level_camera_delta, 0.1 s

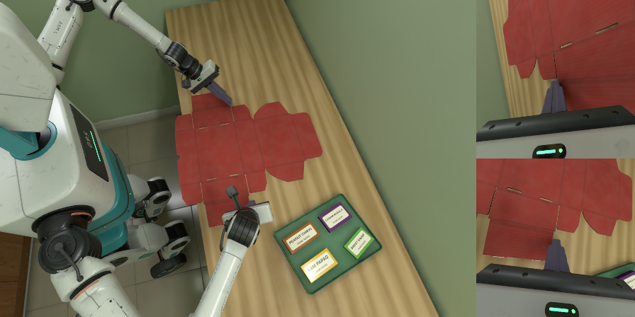R 19 807 206, 11 88 45, 96 -21 19, 0. L -67 804 624, 62 77 -15, -79 60 -15, 0. Base. Camera 1685, -3 91 42, 100 3 0

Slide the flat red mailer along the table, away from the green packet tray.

R498486500499499501500 L493488501499499501500
